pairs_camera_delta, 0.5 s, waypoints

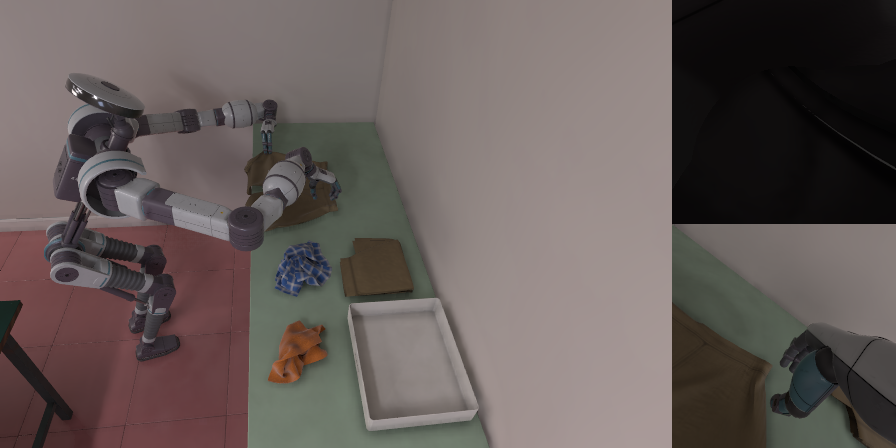R -56 -127 1959, -6 73 69, 97 -10 20, 52, tips 21 22 153, 30 94 155, 6 94 154. L -361 -384 2310, 2 99 15, -14 -15 98, 0, tips 23 -53 151, 29 -71 155, 6 -66 153. Base. Camera 1371, 6 -72 -69

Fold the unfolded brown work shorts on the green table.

R: position x=-1 y=+0 z=+0 thumb thumb_x=+0 thumb_y=-1 thumb_z=+0 index index_x=+0 index_y=+1 index_z=+0 middle middle_x=+0 middle_y=+0 middle_z=+0 | L: position x=+0 y=-1 z=+2 rotation rx=+0.3 ry=+0.0 rz=+0.1 thumb thumb_x=+2 thumb_y=-17 thumb_z=-7 index index_x=+0 index_y=+16 index_z=-7 middle middle_x=+0 middle_y=+4 middle_z=-2 | base forward=+0 left=+0 turn_left=+0.0
